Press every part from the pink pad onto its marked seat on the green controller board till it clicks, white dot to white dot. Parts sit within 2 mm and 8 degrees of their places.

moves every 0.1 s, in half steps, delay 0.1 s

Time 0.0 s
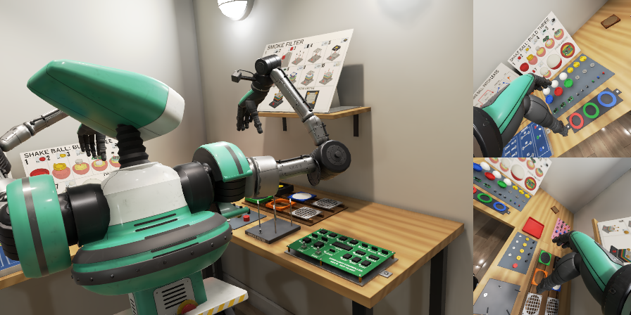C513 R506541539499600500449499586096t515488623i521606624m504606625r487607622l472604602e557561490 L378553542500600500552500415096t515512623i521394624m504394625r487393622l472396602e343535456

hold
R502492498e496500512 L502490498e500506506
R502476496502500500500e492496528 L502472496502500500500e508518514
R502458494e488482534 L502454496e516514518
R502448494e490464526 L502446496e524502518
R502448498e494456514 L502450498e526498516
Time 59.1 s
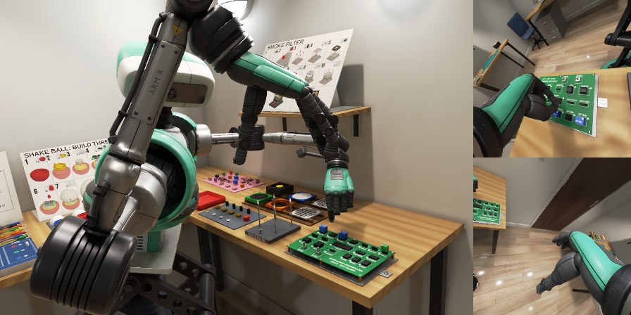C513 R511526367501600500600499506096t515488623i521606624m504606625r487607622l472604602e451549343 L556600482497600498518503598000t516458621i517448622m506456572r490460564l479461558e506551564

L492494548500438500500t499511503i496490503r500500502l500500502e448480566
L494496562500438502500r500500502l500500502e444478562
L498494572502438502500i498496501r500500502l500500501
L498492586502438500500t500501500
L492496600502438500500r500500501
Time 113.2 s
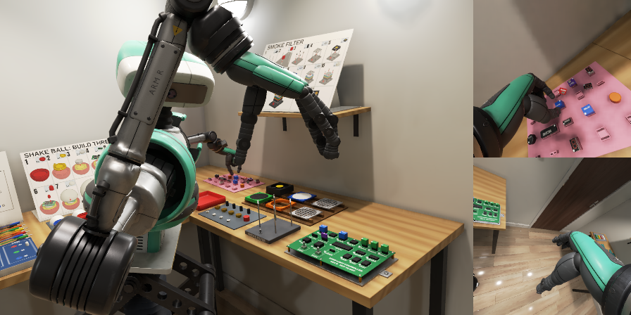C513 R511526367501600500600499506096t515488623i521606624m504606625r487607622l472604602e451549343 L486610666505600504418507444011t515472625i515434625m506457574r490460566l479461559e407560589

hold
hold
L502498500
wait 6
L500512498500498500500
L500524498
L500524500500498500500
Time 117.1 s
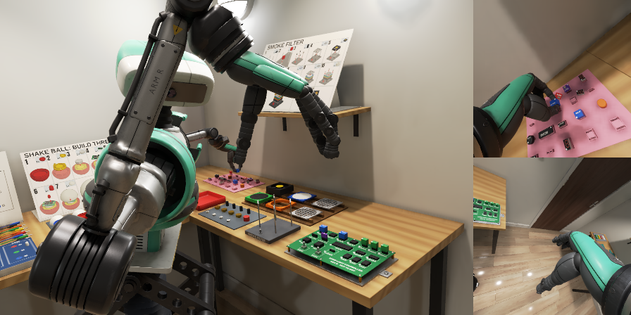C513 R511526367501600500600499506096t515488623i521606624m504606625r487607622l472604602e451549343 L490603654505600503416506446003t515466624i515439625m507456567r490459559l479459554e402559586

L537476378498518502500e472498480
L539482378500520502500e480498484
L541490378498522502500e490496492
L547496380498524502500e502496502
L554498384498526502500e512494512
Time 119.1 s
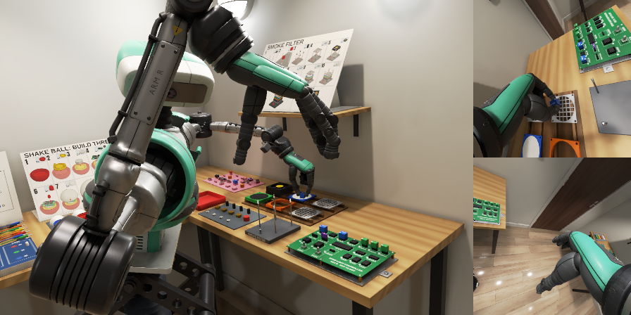C513 R511526367501600500600499506096t515488623i521606624m504606625r487607622l472604602e451549343 L548598529499600500416499554003t515466624i515439625m507456567r490459559l479459554e468540596

L534500388496550498500e596480454
L520500398496554498500
L506502410496556498500
L498504422496556500500
L494504434496554500500
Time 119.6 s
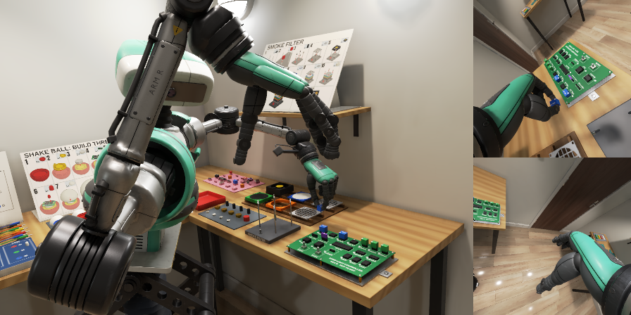C513 R511526367501600500600499506096t515488623i521606624m504606625r487607622l472604602e451549343 L554599500498600499453500588003t515466624i515439625m507456567r490459559l479459554e490539583

L494504442496554500500
L494502450496556500500
L496502458496556500500t500495499m500499499e542518456
L498502468496554498500e538514456
L504500478496556498500e536516452
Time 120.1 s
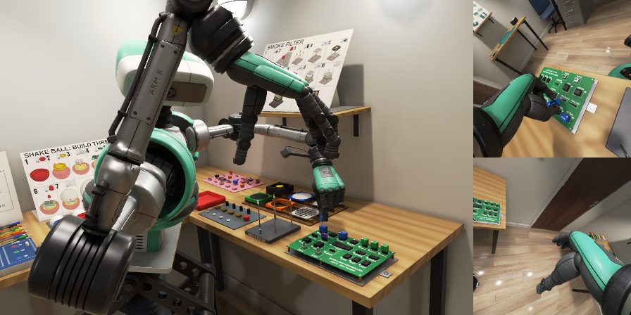C513 R511526367501600500600499506096t515488623i521606624m504606625r487607622l472604602e451549343 L552600487497600498498502600003t515466624i515439625m507456567r490459559l479459554e500544573

L508500490496556500500
L508502500498556500500
L512502508498556498500
L518502514498554498500
L520502520498554500500e526500442
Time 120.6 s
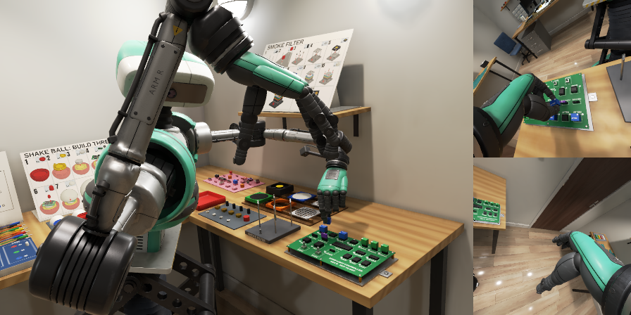C513 R511526367501600500600499506096t515488623i521606624m504606625r487607622l472604602e451549343 L555601485496600496554505584003t515466625i515439625m507455566r490459559l479459554e510549556

L518512520498546500500e522500446
L514524514498534500500
L508532508498520500500
L502530504
L500520502
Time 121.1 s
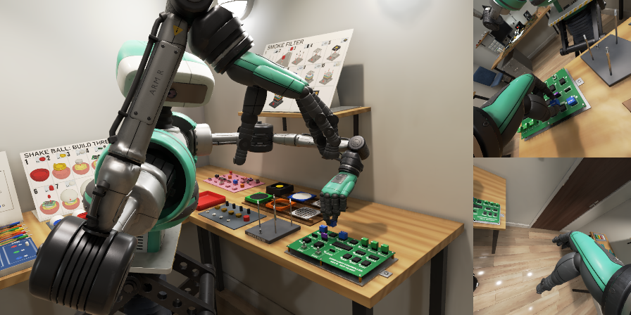C513 R512526367501600500600499506096t515488623i521606624m504606625r487607622l472604602e451549343 L558606489494600495578507563004t515466625i515439625m507455566r490459559l479459554e513552547

L500508500
hold
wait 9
L498500500
hold
hold
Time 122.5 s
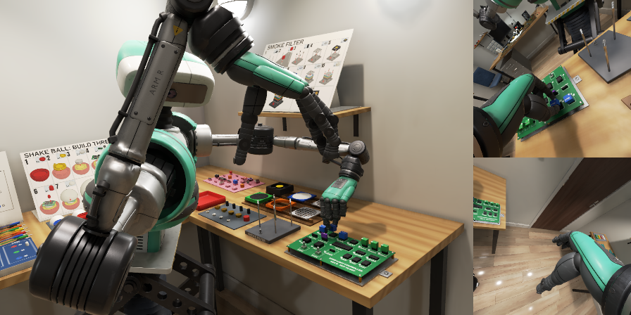C513 R511526367501600500600499506096t515488623i521606624m504606625r487607622l472604602e451549343 L558608489495600495577507563003t515466625i515439625m507455566r490459559l479459554e513552547

hold
L500504502
L500506502500498500500
L500508502
L500508500
L500508500
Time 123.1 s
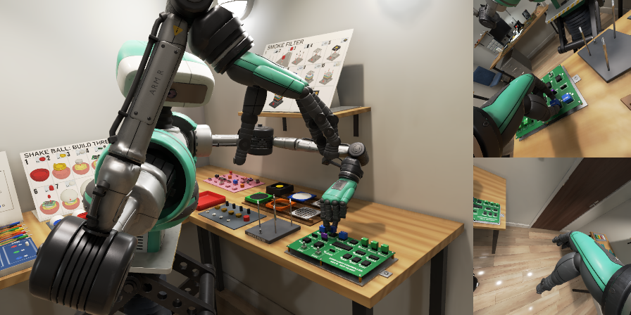C513 R511526367501600500600499506096t515488623i521606624m504606625r487607622l472604602e451549343 L558610489495600495577507564003t515466625i515439625m507455566r490459559l479459554e513553547

L500506500
L500504500
L500506500
hold
hold
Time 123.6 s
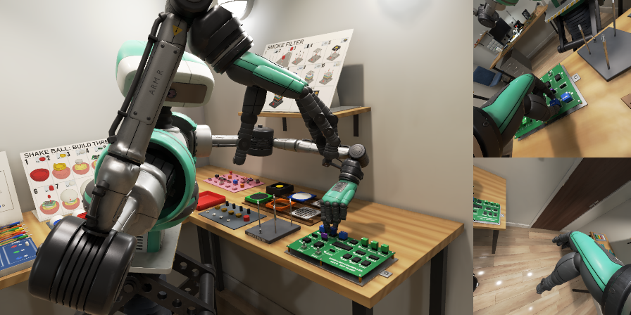C513 R511526367501600500600499506096t515488623i521606624m504606625r487607622l472604602e451549343 L558611489495600495577507564003t515466624i515439625m507455566r490459559l479459554e513554547

hold
L500498502
L500494502
L500494502496498498500
L498496500492498496500
hold
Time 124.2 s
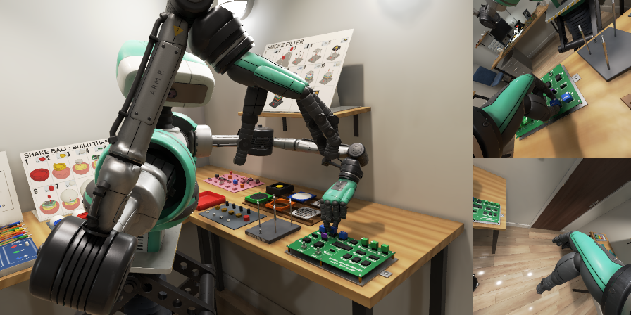C513 R512526367501600500600499506096t515488623i521606624m504606625r487607622l472604602e451549343 L558610489496600493576508564003t515466625i515439625m507455566r490459559l479459554e512554549

L500502502
L500504500
L500506500
L500504500
L500504500
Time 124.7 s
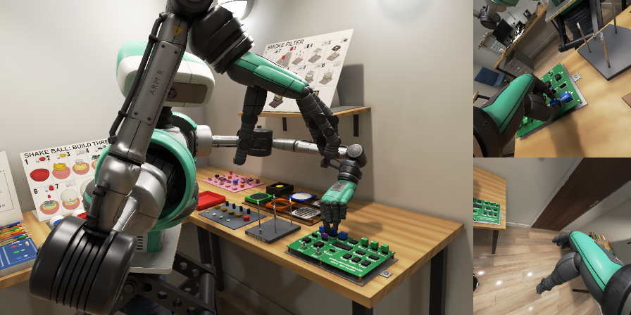C513 R512526367501600500600499506096t515488623i521606624m504606625r487607622l472604602e451549343 L558611489497600492576508564003t515466625i515439625m507455566r490459559l479459554e512554549

hold
hold
hold
L498504502t502487496i502512496
L498506502t503477491i504522491
